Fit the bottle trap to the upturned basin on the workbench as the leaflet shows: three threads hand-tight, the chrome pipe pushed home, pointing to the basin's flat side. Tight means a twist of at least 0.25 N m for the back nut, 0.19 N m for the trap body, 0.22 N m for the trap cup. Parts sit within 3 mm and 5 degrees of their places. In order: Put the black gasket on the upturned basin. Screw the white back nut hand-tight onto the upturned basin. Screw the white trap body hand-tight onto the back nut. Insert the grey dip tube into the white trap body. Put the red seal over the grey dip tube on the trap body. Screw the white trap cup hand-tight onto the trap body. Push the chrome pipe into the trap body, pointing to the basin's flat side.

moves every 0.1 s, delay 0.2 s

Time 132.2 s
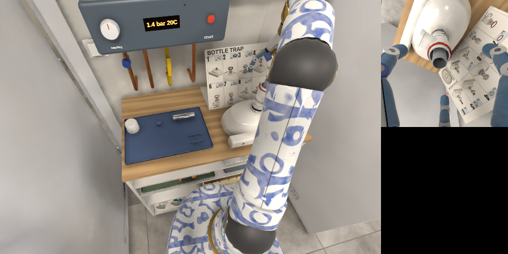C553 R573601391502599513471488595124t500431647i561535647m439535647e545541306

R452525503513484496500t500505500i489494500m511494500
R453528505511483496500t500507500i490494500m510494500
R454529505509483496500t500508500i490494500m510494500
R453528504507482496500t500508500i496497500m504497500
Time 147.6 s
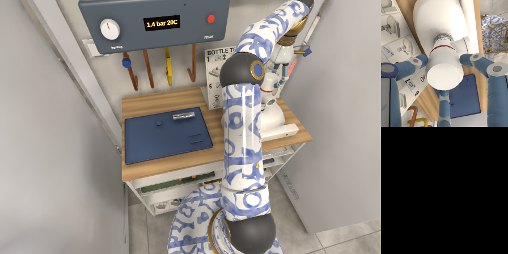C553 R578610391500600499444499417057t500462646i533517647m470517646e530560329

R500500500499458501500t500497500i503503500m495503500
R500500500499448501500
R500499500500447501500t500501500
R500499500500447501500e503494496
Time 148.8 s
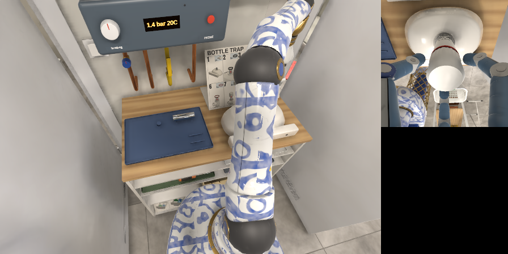C553 R578610391500600499597499478068t500458646i536520647m464520646e536553323

R501500500499447501500
R501500499499447501500
R500500500499447501500e505499498
R500500500499448501500
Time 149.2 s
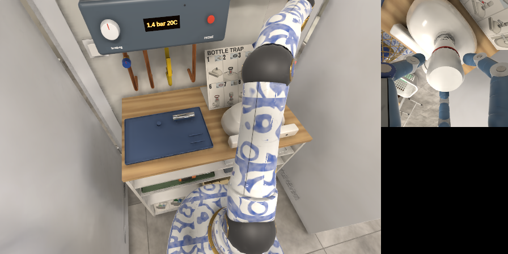C553 R578610391500600499585500553068t500458646i536520647m464520646e539551321

R499500500499447501500
R500499500499447501500
R500499500499447501500
R500500500499447501500
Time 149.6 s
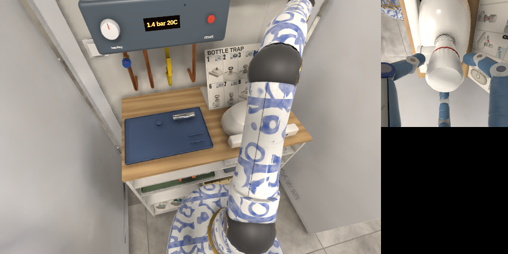C553 R578610391500600499521501598068t500458646i536520647m464520646e542550319

R500500500499447501500
R500500500500447501500
R500499500500448501500
R500499499499448501500
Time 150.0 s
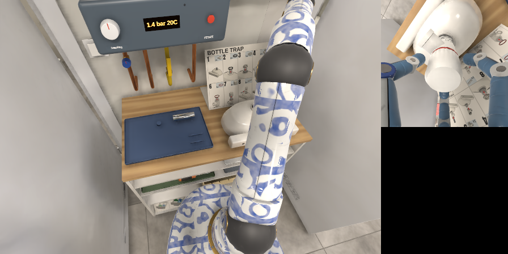C553 R578610391500600499445501584068t500458646i536520647m464520646e545549318

R500500500499447500500
R500500500500447500500
R500500500500448501500e504499498
R500500500499448501500
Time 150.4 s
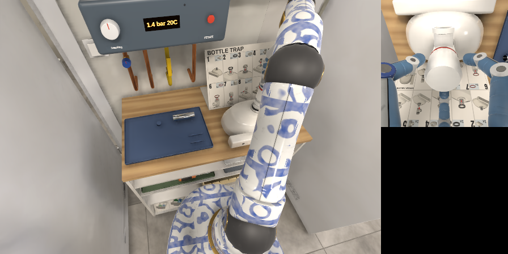C553 R578610391500600499402501520068t500458646i536520647m464520646e548549316

R500500500499447501500
R500500499499447501500
R500500500500449500500
R500500500500460500500e512499495
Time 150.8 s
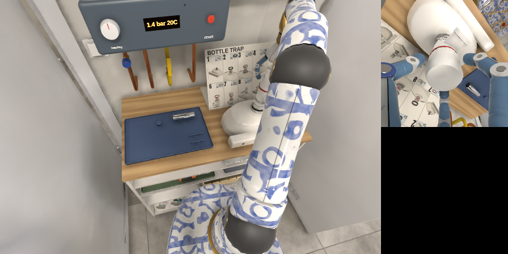C553 R578610391500600499417499445068t500458646i536520647m464520646e551549315

R500501499499472501500e527503493
R501501500499479501500e540509491
R501500501500480501500e546515491
R499498501501480501500e546521493
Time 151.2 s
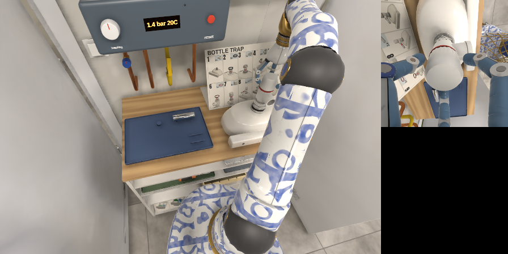C553 R578611391500600498463498407068t500458646i536520647m464520646e558549313

R500497501501486501500e532518496
hold
hold
hold
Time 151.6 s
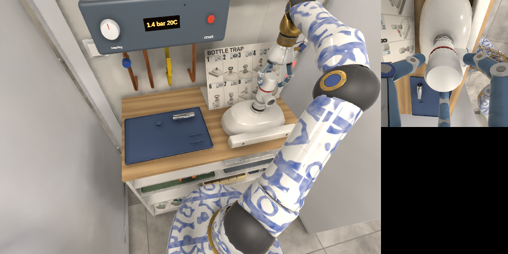C553 R578610391500600498488498401068t500458646i536520647m464520646e575556311

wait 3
R499500500
hold
R499500500
hold
hold
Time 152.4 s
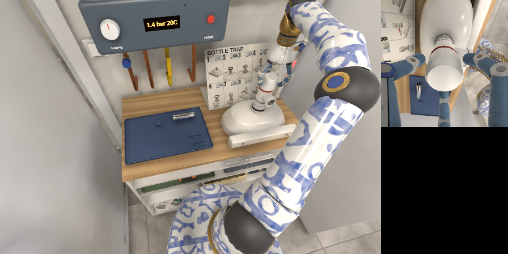C553 R578610391500600498490498401068t500458646i536520647m464520646e575556311

Rt500504500i496498500m503499500
Rt500505500i495498500m504498500
Rt500505500i495498500
Rt500505500i495497500m504498500
Rt500505500i495497500m504498500
Rt500505500i500499500m504498500
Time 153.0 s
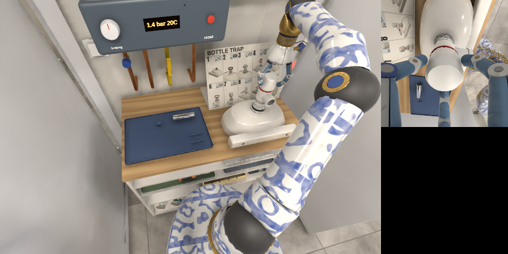C553 R578610391500600498490498401060t500462647i532519647m467519646e575556311

Rt500499500m504498501
Rt500503499i496497499m502499500
Rt500511497i485491495m511493496
Rt500519494i476486490m520489491
R500500500501507500500t500522493i473484488m524486489
R500499500501527499500
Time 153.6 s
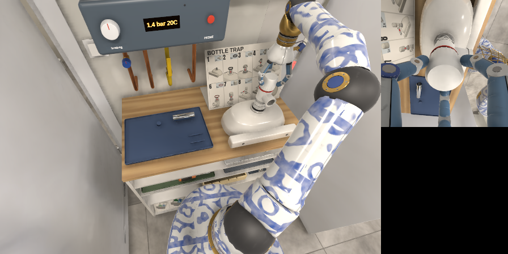C553 R578610391500600498490498401055t500464647i531518647m470517647e575556311

R500499500500545499500t500520493
R500499500500553500500
R500499500501554500500e494496500
R500499500501554499500
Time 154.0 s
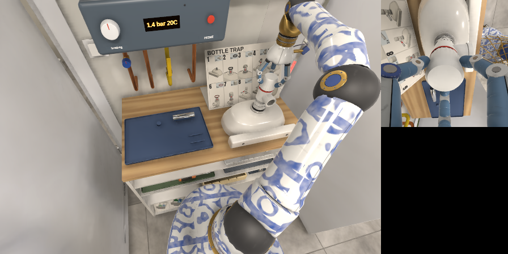C553 R578611391500600499455499410052t500466646i530518646m471517646e573555310

R500499500500554499500
R499499500500554500500
R500499499501554500500
R500499499501554499500
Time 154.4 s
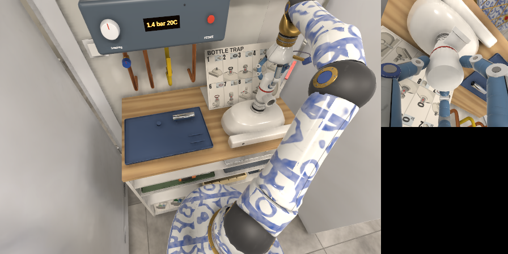C553 R578611391500600499404500471052t500466646i530518646m471517646e570553311

R499499499500554499500
R499499500501554500500
R499499500501554500500e495498500
R499499499501554499500
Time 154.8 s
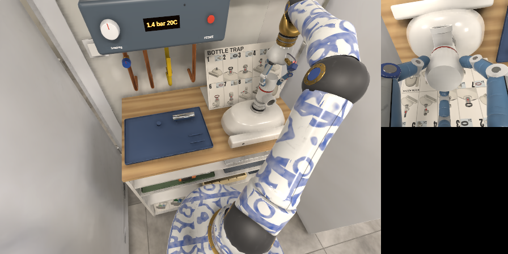C553 R578611391500600499413501549052t500466646i529518646m471516646e566551311

R499499500500554499500
R499499500501554499500
R499499500501554500500i476483489
R499499499501554500500
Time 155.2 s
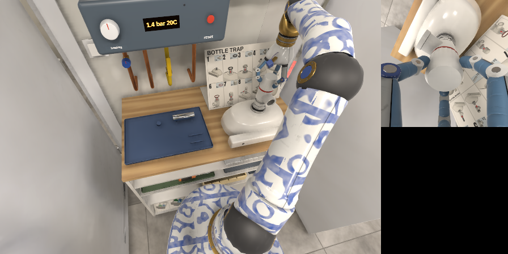C553 R578611391500600499475501597052t500466646i529518646m471516646e563550312

R499499500501554499500
R499499500501555499500
R499499500501555499500
R499500500501554499500
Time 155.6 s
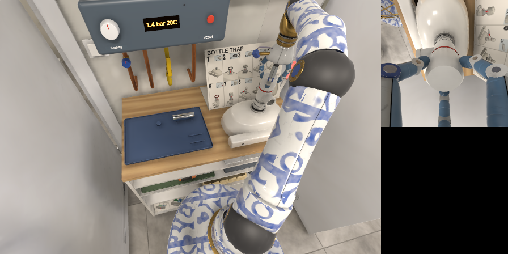C553 R578611391500600499552501585052t500466646i529518646m471517646e559549313

R499500500501554499500e495499502
R499499500500554499500
R499499501500554499500
R499500501501554499500
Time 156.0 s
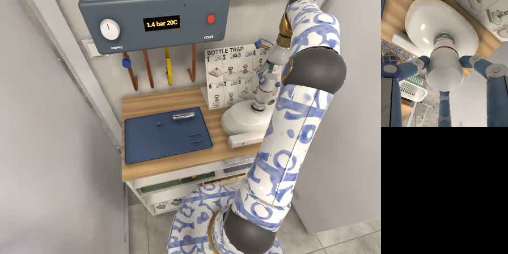C553 R578611391500600499598500521052t500466646i530518647m471517646e556549314

R499500501501555499500
R499500501501554499500
R499500501501554499500
R499499500501554499500
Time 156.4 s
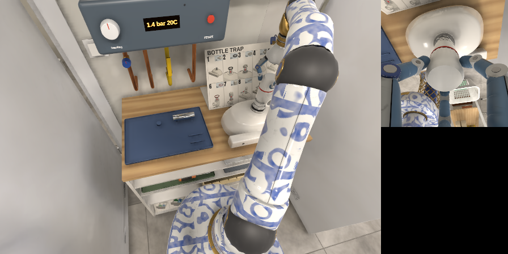C553 R578611391500600499582500443052t500466646i530518647m471517646e553549315

R499500501500551499500
R500500501500541499500
R500499500500531499500e499500501
R500500500500527499500
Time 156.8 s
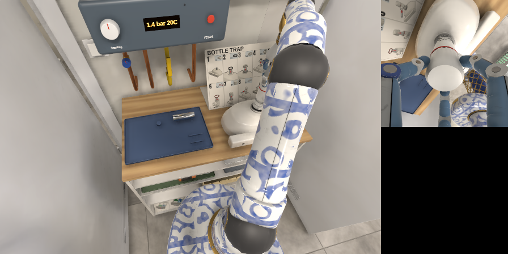C553 R578611391500600499518499402052t500466646i530518647m472517646e549549316

R500500500500523500500e494501503
R500499500500514500500
Ri471487488m518483490
hold
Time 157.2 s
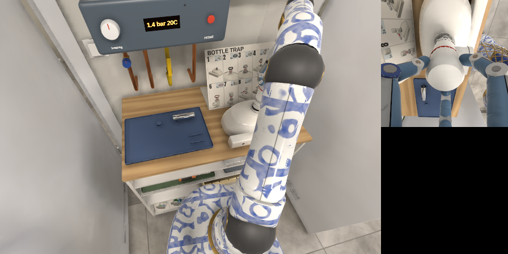C553 R578611391500600499477499403052t500466646i533515647m474519646e548549317

Ri470489488m516481490
Rt500513496i480492494m512489495
R500499500t500503499i495498499m503497499
R499499500500500500500t500499500i501500500m500501500
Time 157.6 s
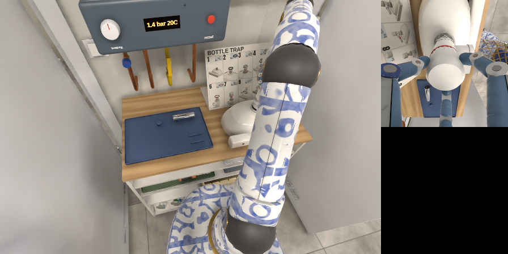C553 R578611391500600499473499404052t500466646i533515647m475519646e547549317

Rt500499500i501500500m499501500
R500499500t500498500i501501500m498501500
R500499500t500498500i501501500m498501500
Rt500493500i504504500m492503500
Rt500493500i504505499m490502500
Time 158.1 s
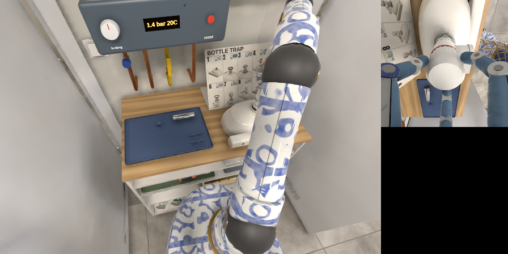C553 R577611391500600499474499404057t500464646i536516647m473521646e547549317

Ri502505499m491501500
hold
R500496500t500503500i495500500m501497500
R500487500t500505499i493497499m506495499
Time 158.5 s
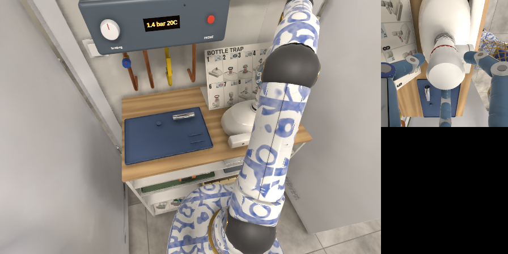C553 R577611391500600499473499404071t500457646i539520647m465523646e547549317

R500478500502498500500t500501500i499500500m499499500
R498475499505490499500t500501500i498499500m501499500
R496475499510481497500i500500501
R491480501513472494500m500500501
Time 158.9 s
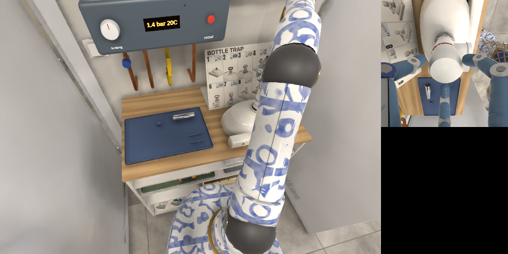C553 R577606391500600500474500403063t500460646i534520646m467519646e547549317

R485488502515468492500
R480496503515466490500
R477502504514466488500
R474508505512465486500
